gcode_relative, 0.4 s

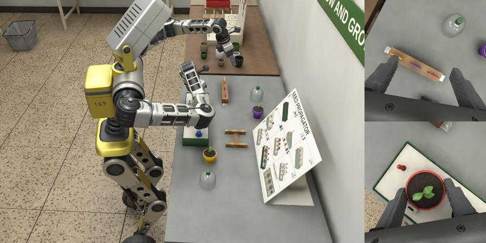R 381 155 110, 31 26 -91, 64 -77 0, 57. L 566 280 224, 37 4 -93, 10 -100 0, 80. Base. Camera 151 -1131 1065, 8 75 -66, 99 -12 -2

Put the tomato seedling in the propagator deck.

T1 G91 G1 X-0.8 Y0.1 Z-32.2 A0.0 B0.0 C0.0 S53.4
